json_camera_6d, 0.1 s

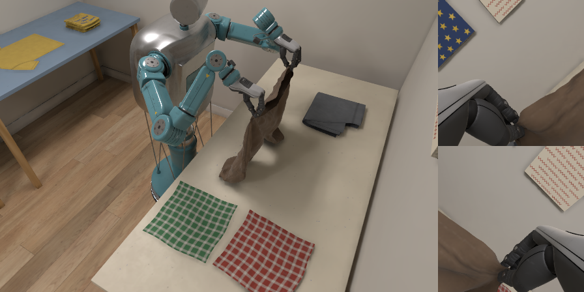R 130 -115 1082, 23 77 59, 84 15 -52, 0, tips 16 35 124, 22 49 125, 5 46 125. L 299 -322 1292, 22 78 59, -84 -15 52, 0, tips 16 -34 124, 21 -46 124, 3 -43 123. Base. Camera 1852, 0 -71 -71
{"right": {"position": [0.130, -0.115, 1.082], "rotation": [0.493, -0.615, 0.615, 0.840, 0.151, -0.522], "gripper": 0.000, "thumb": [0.016, 0.035, 0.124], "index": [0.022, 0.049, 0.125], "middle": [0.005, 0.046, 0.125]}, "left": {"position": [0.299, -0.322, 1.292], "rotation": [-0.491, 0.608, -0.624, -0.843, -0.152, 0.516], "gripper": 0.000, "thumb": [0.016, -0.034, 0.124], "index": [0.021, -0.046, 0.124], "middle": [0.003, -0.043, 0.123]}, "base": [0.000, 0.000, 0.000]}

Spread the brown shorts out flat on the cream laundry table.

{"right": {"position": [0.131, -0.122, 1.073], "rotation": [0.494, -0.615, 0.615, 0.839, 0.150, -0.523], "gripper": 0.000, "thumb": [0.019, 0.068, 0.109], "index": [0.018, 0.027, 0.113], "middle": [0.005, 0.037, 0.120]}, "left": {"position": [0.300, -0.329, 1.283], "rotation": [-0.492, 0.610, -0.621, -0.843, -0.155, 0.516], "gripper": 0.000, "thumb": [0.019, -0.065, 0.111], "index": [0.018, -0.027, 0.114], "middle": [0.006, -0.037, 0.119]}, "base": [0.000, 0.000, 0.000]}
